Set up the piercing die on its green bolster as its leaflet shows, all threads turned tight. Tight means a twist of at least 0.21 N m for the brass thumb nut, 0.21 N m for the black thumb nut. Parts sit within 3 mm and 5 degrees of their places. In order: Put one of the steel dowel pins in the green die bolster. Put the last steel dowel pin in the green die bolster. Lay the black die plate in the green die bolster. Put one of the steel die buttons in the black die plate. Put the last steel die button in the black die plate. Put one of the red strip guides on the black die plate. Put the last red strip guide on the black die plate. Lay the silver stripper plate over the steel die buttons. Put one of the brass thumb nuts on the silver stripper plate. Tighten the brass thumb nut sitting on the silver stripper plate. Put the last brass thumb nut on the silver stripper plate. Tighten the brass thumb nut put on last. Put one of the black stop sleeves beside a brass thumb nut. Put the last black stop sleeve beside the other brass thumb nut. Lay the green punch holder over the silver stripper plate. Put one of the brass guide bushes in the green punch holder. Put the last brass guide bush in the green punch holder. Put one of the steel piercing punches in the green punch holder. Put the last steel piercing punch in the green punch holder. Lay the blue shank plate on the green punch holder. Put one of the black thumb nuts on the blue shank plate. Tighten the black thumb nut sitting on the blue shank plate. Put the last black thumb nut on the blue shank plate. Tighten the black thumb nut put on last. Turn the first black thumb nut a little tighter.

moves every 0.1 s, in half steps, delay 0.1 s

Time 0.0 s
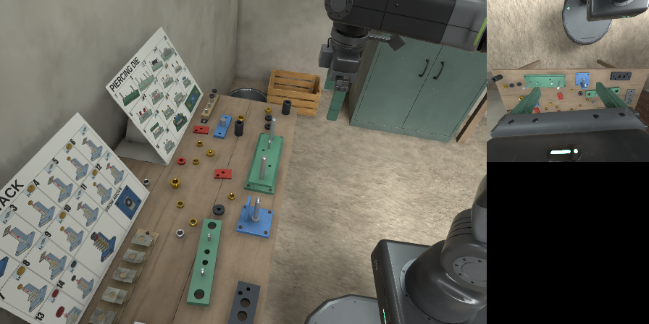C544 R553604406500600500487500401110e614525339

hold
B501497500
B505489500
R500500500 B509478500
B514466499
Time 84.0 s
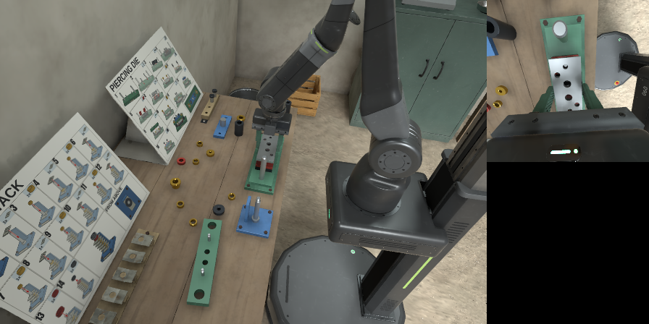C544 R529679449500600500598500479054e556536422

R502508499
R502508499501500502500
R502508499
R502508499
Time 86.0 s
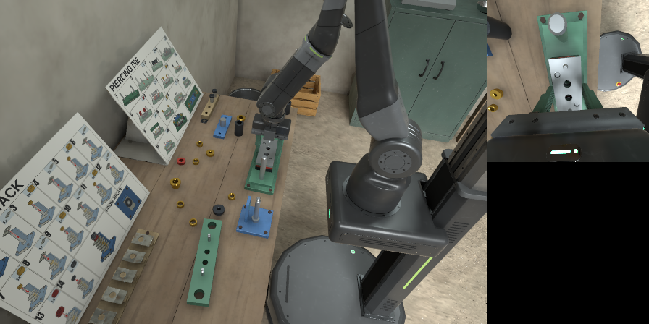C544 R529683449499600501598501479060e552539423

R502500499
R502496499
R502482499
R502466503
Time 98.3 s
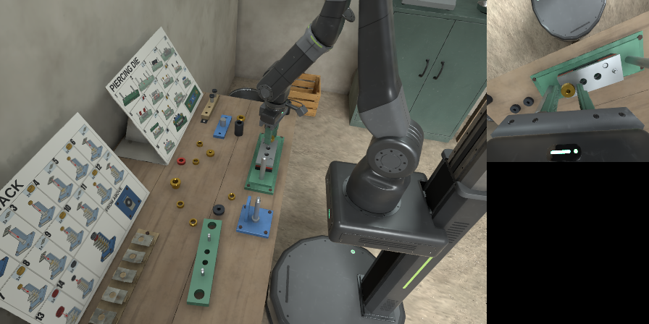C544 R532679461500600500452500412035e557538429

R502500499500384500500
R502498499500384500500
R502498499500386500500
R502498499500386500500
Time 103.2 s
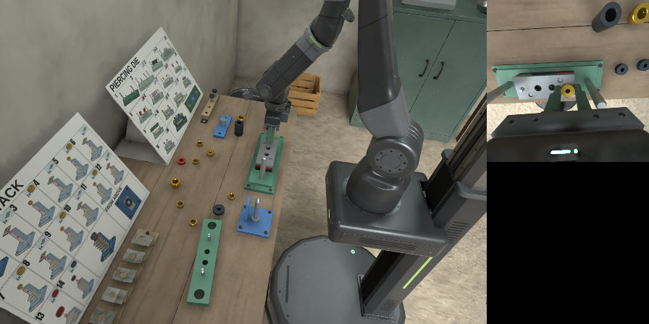C544 R531680461500600500519500598036e557538429

R502500499500446500500
R502498499500414500500
R500498500500396500500
R499498498500386500500
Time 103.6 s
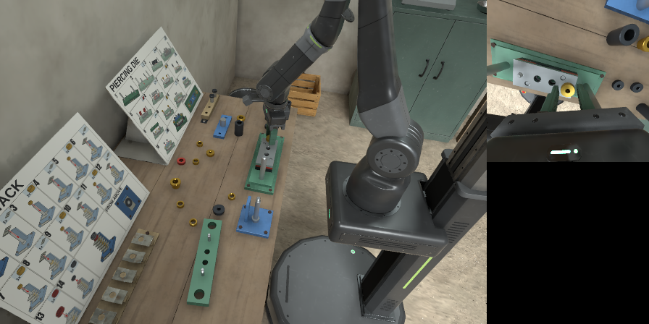C544 R531680461501600500474500597035e556538429

R502500499500384500500
R502500499500384500500
R502498499500386500500
R500498500500386500500
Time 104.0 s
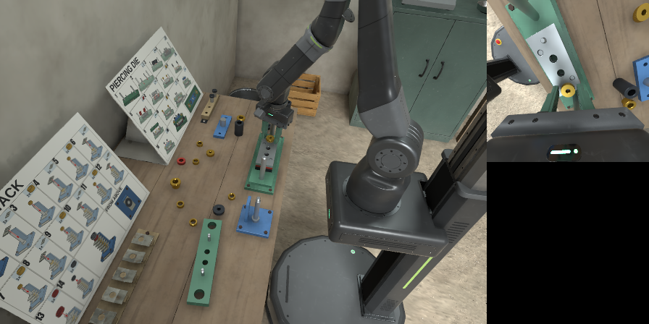C544 R531680461500600501410500543035e556538429

R502500499499384498500
R502500499499384498500
R502498499500384500500
R502498499500386500500
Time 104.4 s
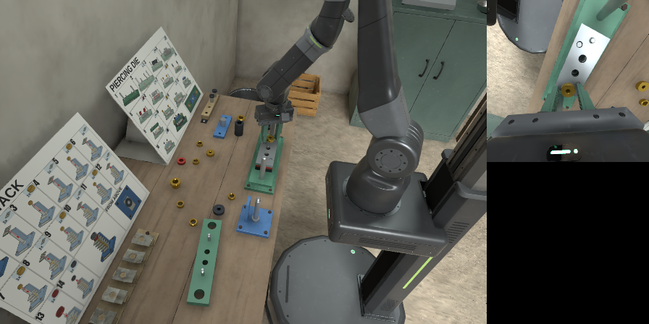C544 R531680461500600500408500460035e556538429

R502500499500386500500
R499500498499384498500
R500498500499384498500
R502498499500384500500
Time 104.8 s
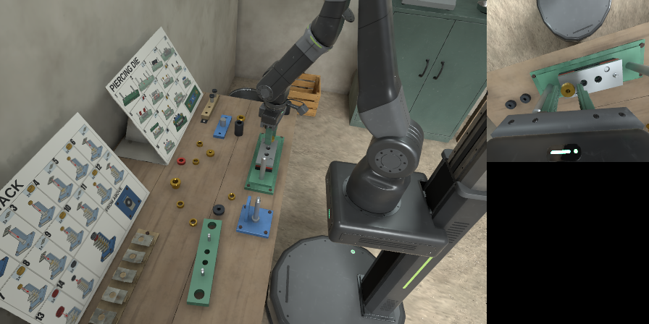C544 R531680461500600500471500404035e556538429

R502500499500386500500
R502500499500386500500
R502500499500384500500
R502498499500384500500
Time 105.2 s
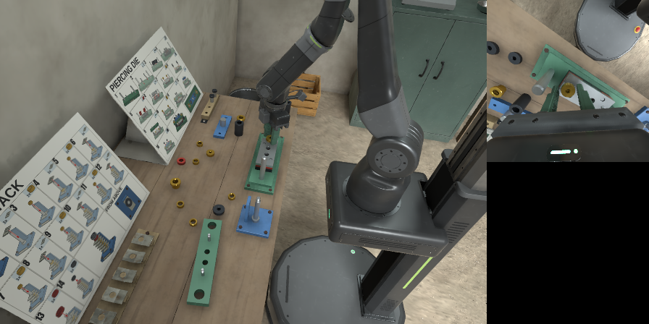C544 R531680461500600500553500415035e556538429

R501498497500384500500
R499498498500386500500
R502500499500386500500
R502500499500384500500
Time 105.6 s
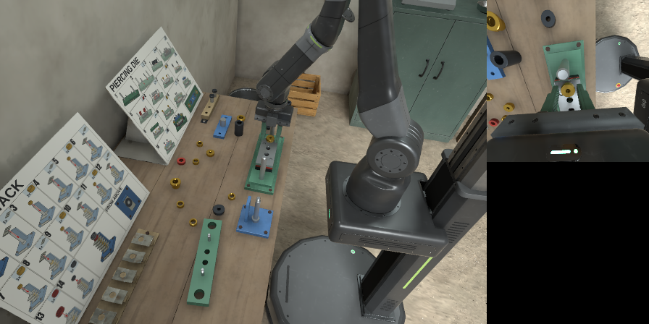C544 R531679461500600500599500485035e557538429

R502500499500388500500
R502498499500402500500
R502498499500420500483
R502498499500444500500
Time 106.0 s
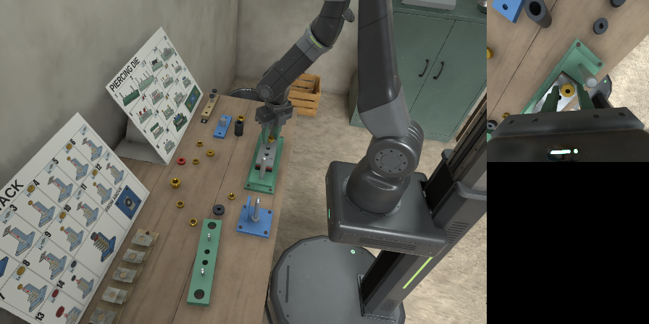C544 R531680461500600500581500559035e557538429

R500500500500468500500
R500500500500486500500
hold
hold
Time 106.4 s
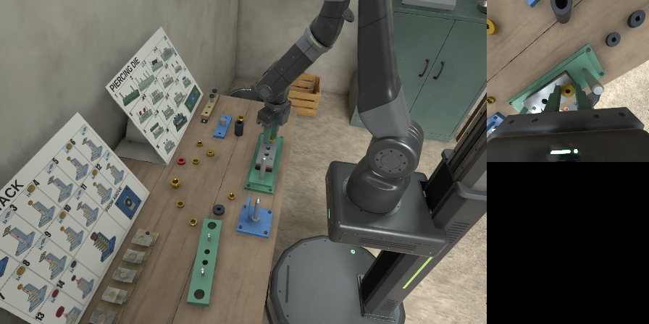C544 R531680461500600500567500575027e556538429

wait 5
R503500501
hold
hold
R503500501500528500500
R503500501500560500500
R503500501500588500500
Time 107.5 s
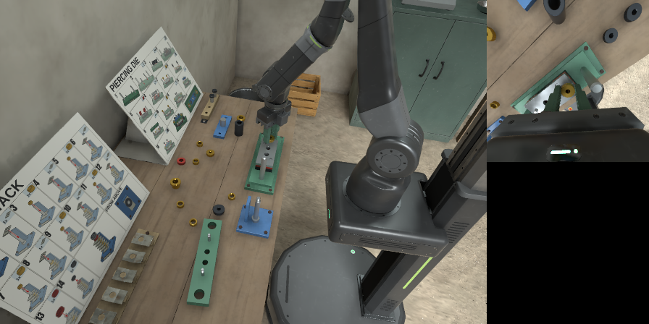C544 R531680461500600500576500565027e556538429

R503500501500606500500
R503500501502616499500
R502500499502618499500
R502500499501616502500
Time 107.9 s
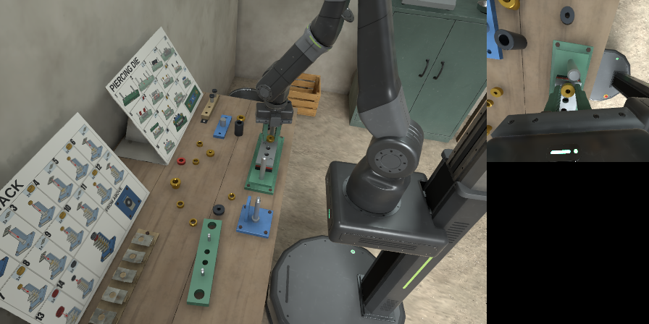C544 R531680461500600500600500492027e556538429

R502500499501616502500
R502500499500616500500
R502500499500614500500
R502500499500614500500
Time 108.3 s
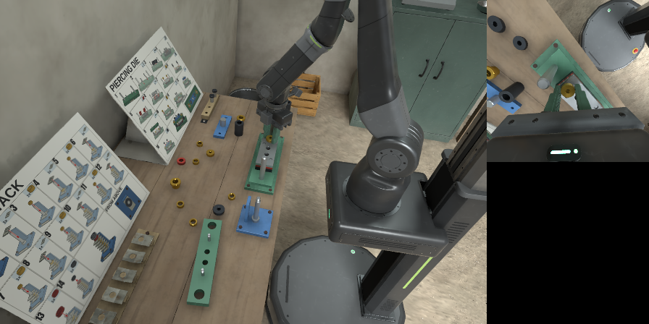C544 R531680461500600500559500419027e556538429

R501500502500616500500
R501500502502616499500
R501500502502616499500
R501500502501616502500
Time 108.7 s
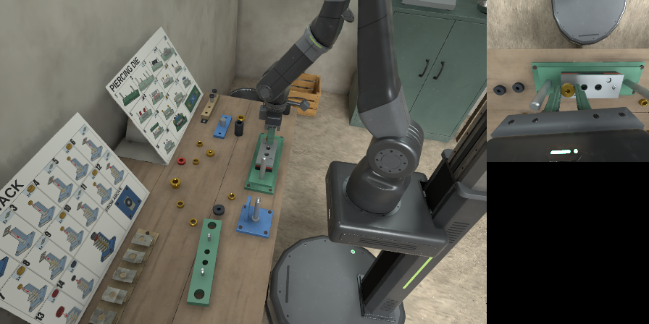C544 R531680461501600500477500403027e556538429

R501500502501616502500
R501500502502616499500
R501500502502614499500
R501500502503614501500
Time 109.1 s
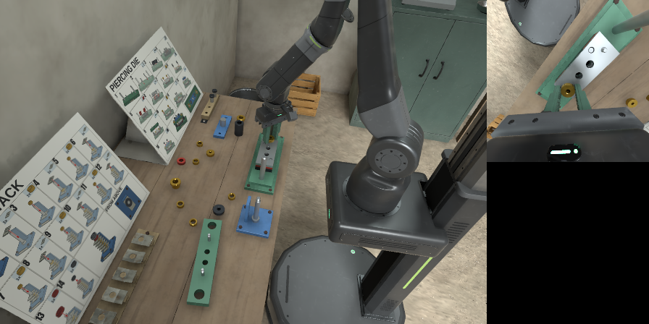C544 R531680461501600500411500455027e556538429

R501500502501616502500
R501500502501616502500
R501500502500616500500
R503500501502616499500
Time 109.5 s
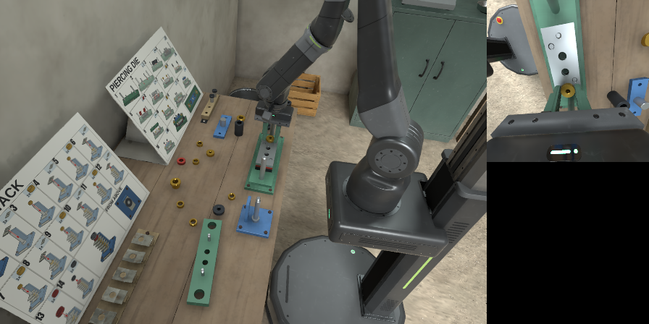C544 R531680461500600500407500538027e556538429

R503500501502616499500
R503500501503614501500
R503500501501612502500
R503500501501598502500
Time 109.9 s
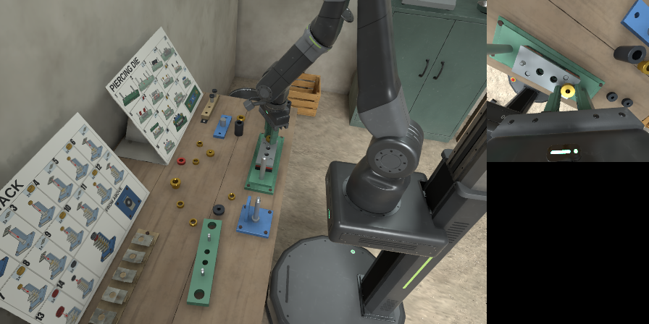C544 R531680461500600500468500595027e556538429

R503500501500580500510
R503500501502556499508
R503500501502528499500
R503500501500486500500
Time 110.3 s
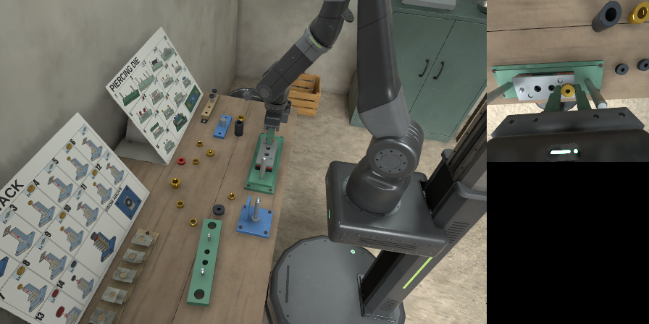C544 R531680461500600500520500598027e556538429

R503500501500446500500
R502498499500414500500
R501498497500394500500
R500498500500386500500
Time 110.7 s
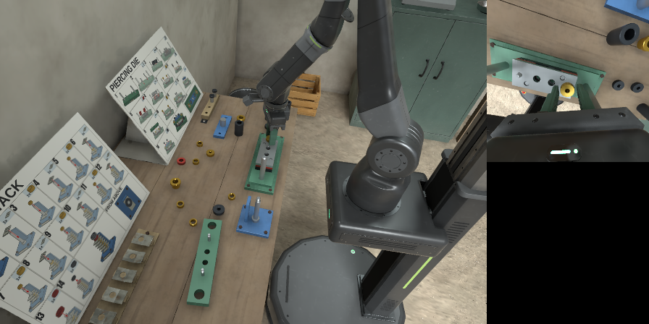C544 R532680461500600500474500597035e556538429

R500500500500386500500
R502500499500386500500
R502500499500384500500
R502498499500384500500
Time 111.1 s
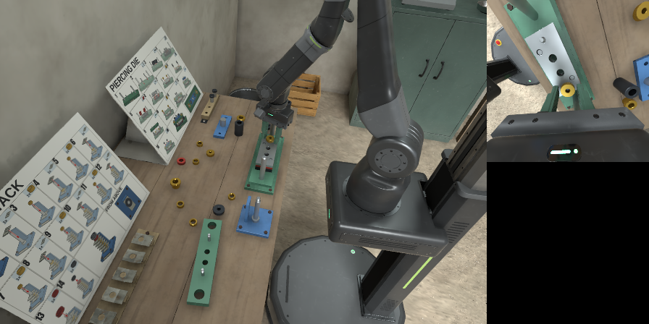C544 R532680461500600500410500544035e556538429

R502498499500386500500
R502498499499386498500
R500500500499384498500
R499500498500384500500
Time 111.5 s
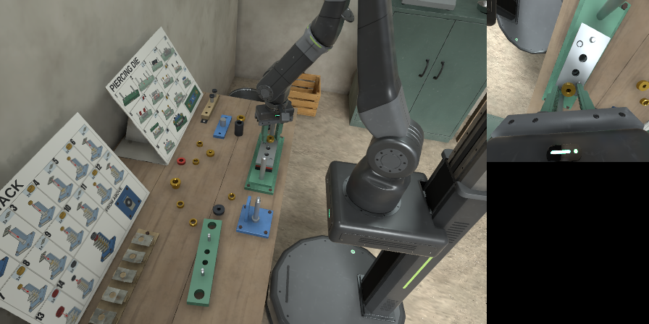C544 R532680461500600500408500461035e556538429

R501500497500384500500
R502498499500384500500
R502498499500386500500
R502498499500386500500
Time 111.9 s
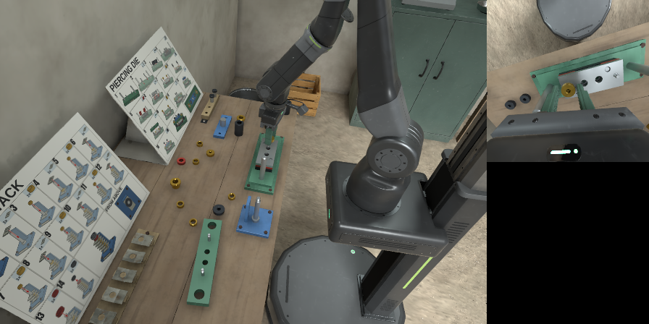C544 R531680461500600500471500404035e556538429

R502500499500384500500
R502500499500384500500
R502500499500386500500
R502498499500386500500
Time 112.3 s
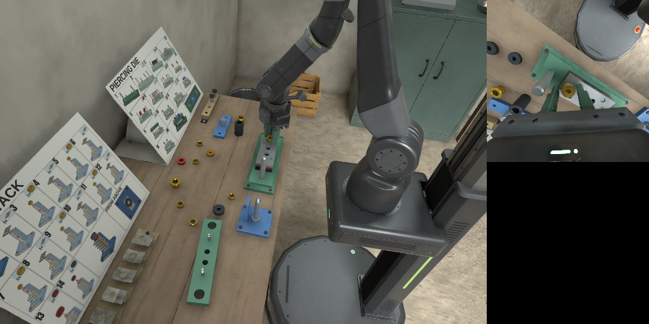C544 R531680461500600500544500410035e556538429

R502498499500384500500
R500498500500384500500
R500500500500384500500
R502500499500386500500
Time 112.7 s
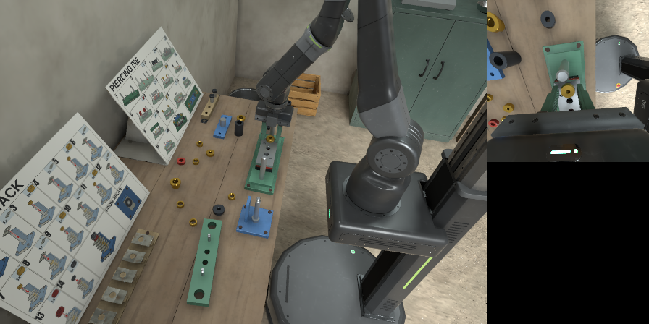C544 R531680461500600500599500485035e556538429

R501500497500388500500
R501498497500402500500
R502498499500420500483
R502500499500444500500
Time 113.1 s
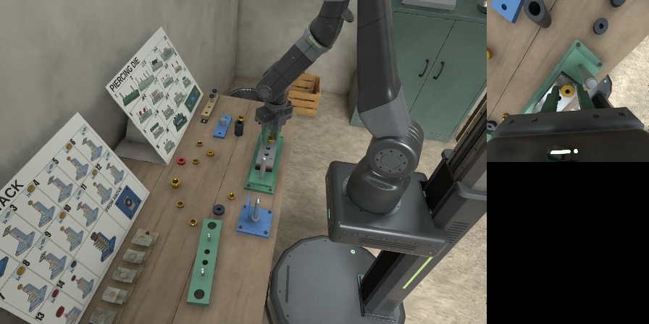C544 R531680461500600500581500558035e556538429

R502500499500468500500
R502498499500486500500
hold
hold
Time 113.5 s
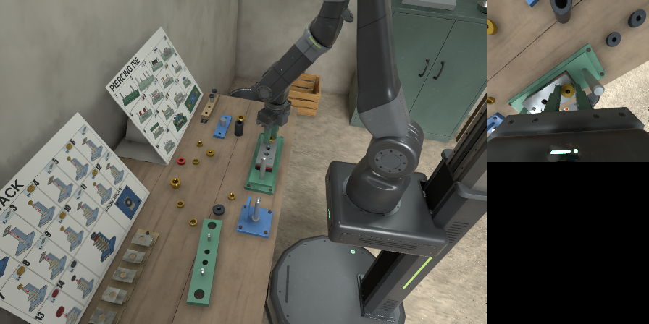C544 R531680461500600500566500575027e556538429

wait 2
R503498501500530500500
R503498501500562500500
R503498501500588500500
R503498501500606500500
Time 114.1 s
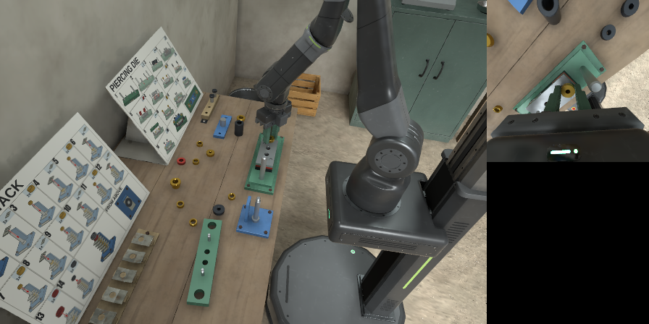C544 R531680461500600500581500559027e556538429

R503498501502616499500
R502498499502618499500
R502498499503618501500
R502498499501618502500
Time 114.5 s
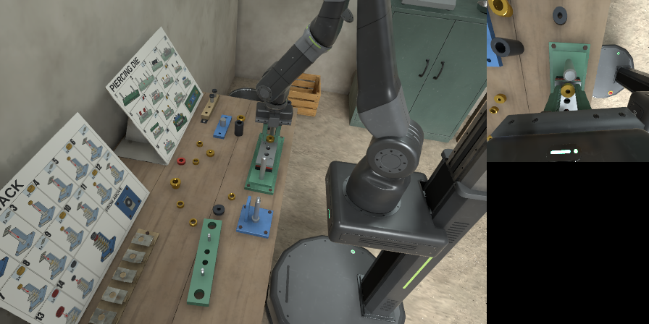C544 R531680461500600500598500482027e556538429

R502498499501616502500
R502498499500614500500
R502498499500614500500
R500498500500616500500
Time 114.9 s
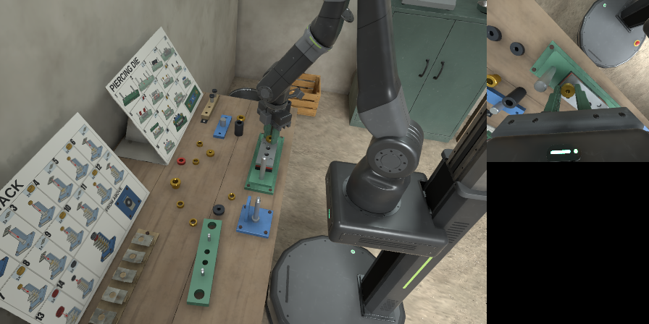C544 R531680461500600500550500413027e556538429

R501498502500616500500
R501498502501616502500
R501498502501616502500
R501498502500616500500
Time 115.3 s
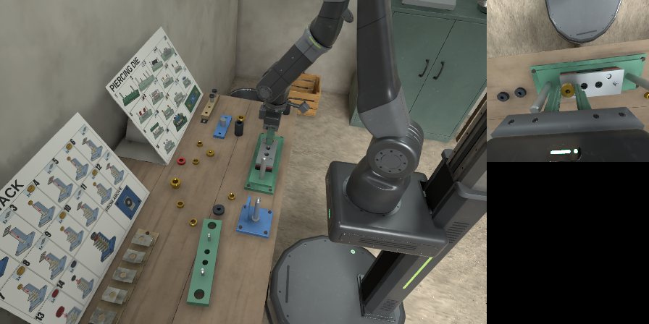C544 R531680461500600500466500406027e556538429

R501498502502616499500
R501498502503616501500
R501498502501616502500
R501498502501614502500
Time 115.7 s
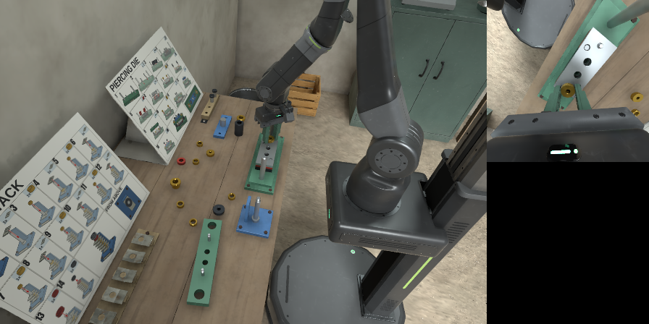C544 R531680461500600500406501465027e556538429

R501498502500614500500
R503498501500616500500
R503498501503616501500
R503498501503616501500
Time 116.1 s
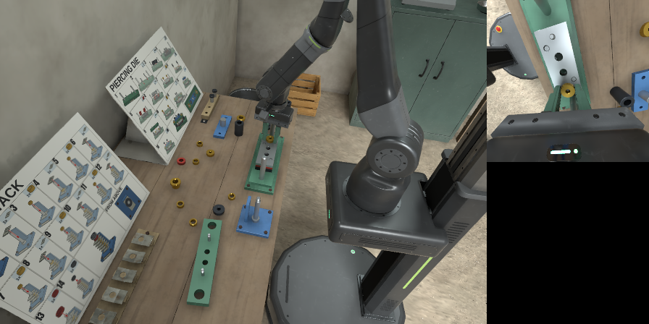C544 R531680461500600500412500548027e556538430

R503500501501616502500
R503500501500612500500
R503498501502598499500
R503498501502580499510
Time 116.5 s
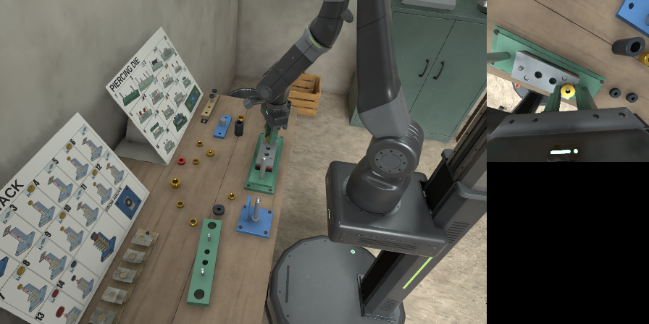C544 R531680461500600500478500598027e556538430

R503498501500556500508
R503498501500528500500
R503498501502488499500
R503500501502448499500
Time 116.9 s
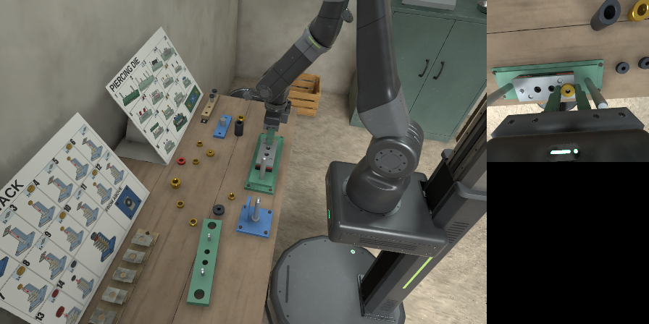C544 R531680461500600500521500598032e556538430

R502500499500416500500
R502500499500396500500
R500498500500388500500
R499498498500388500500
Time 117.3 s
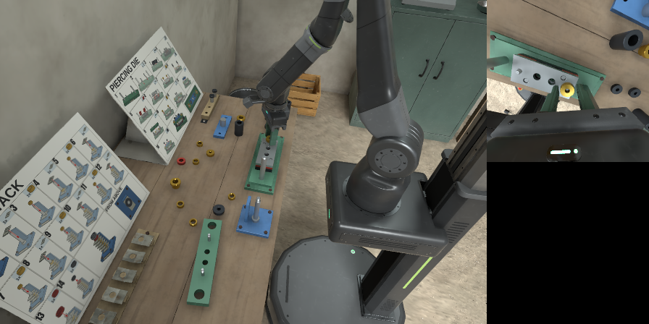C544 R532680461501600501466500594035e556538429

R501498497498388501500
R502500499499388498500
R502500499500388500500
R502500499500388500500
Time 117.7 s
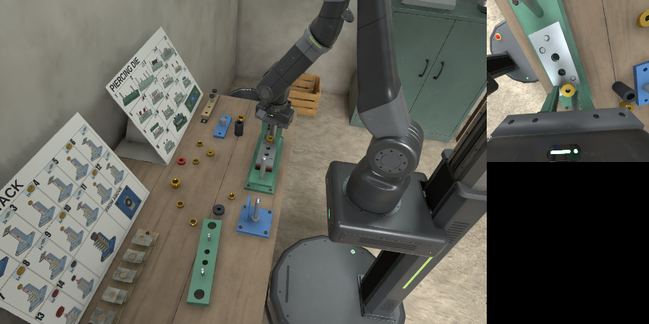C544 R532680461500600500407500538035e556538429

R502498499500388500500
R500498500499386498500
R500498500499386498500
R502500499500388500500
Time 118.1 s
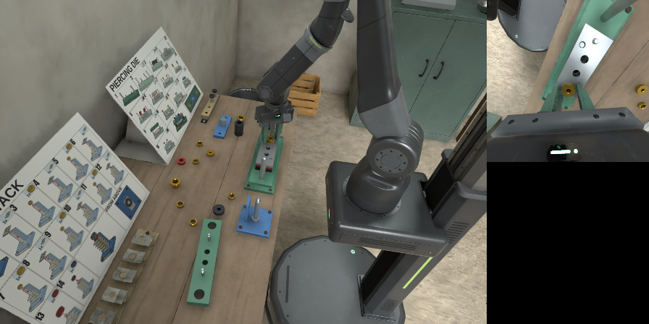C544 R531680461500600500410500456035e556538429

R502500499500388500500
R502498499500388500500
R502498499500388500500
R502500499500388500500
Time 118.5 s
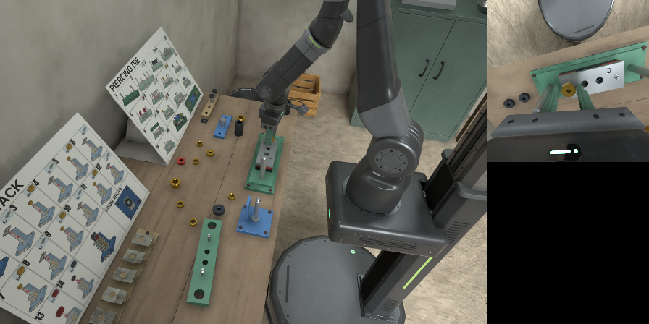C544 R531680461500600500473500404035e556538430

R501500497500388500500
R501500497500388500500
R502498499500388500500
R500498500500386500500
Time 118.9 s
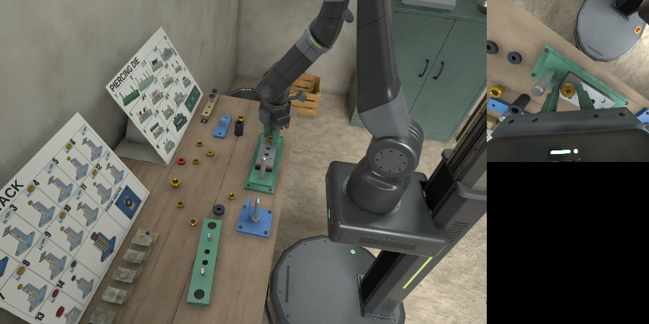C544 R531680461500600500554500416035e556538429

R500498500500386500500
R502500499500390500500
R502500499500404500500
R502500499500422500465
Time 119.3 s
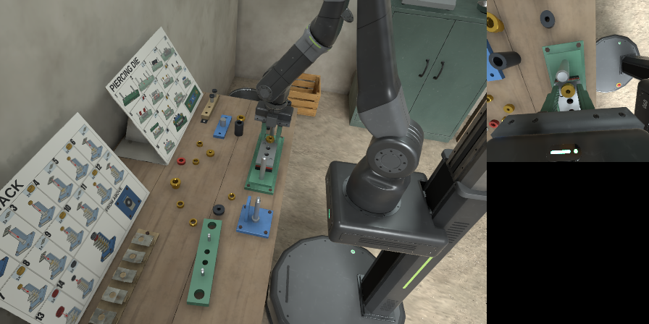C544 R531680461500600500599500484035e556538430

R502498499500448500500
R502498499500470500500
R503498498500486500500
hold
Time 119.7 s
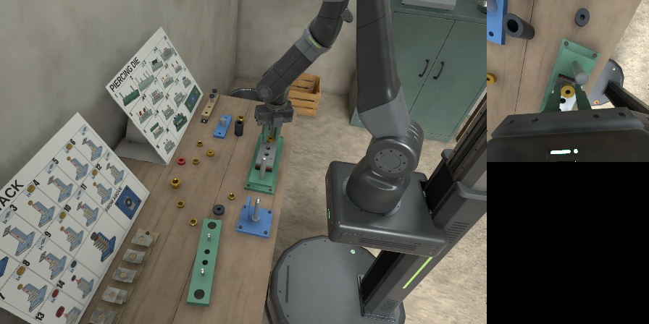C544 R531680461500600500597500526027e556538430

hold
hold
hold
R503498498500528500500
R503498498502560499500
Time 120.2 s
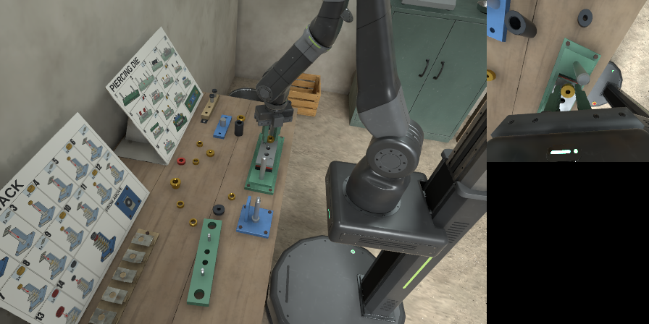C544 R531680461500600500597500526027e556538430

R503498498502590499500
R502498499500608500500
R502498499500614500500
R502498499500616500500
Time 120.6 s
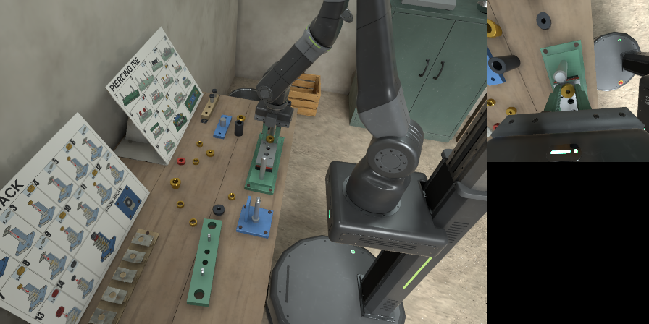C544 R531680461500600500591500459027e556538430

R502498499501616502500
R500498500501616502500
R500498500500614500500
R500498500500614500500
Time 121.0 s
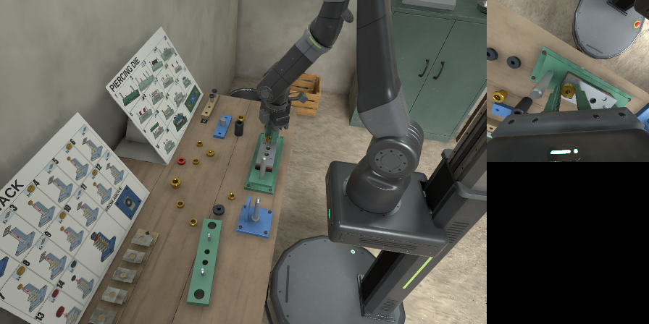C544 R532680461500600500528500404027e556538430

R500498500501616502500
R500498500501608502500
R498498501502568499500
hold
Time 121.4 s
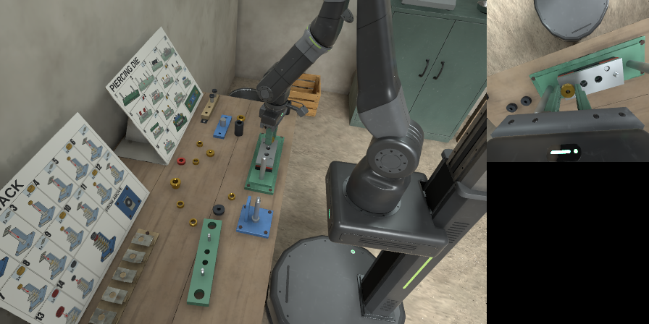C544 R532680461500600500457500410027e556538430

R499498503501504502500
R499498503501500502500
hold
R499498503501502502500
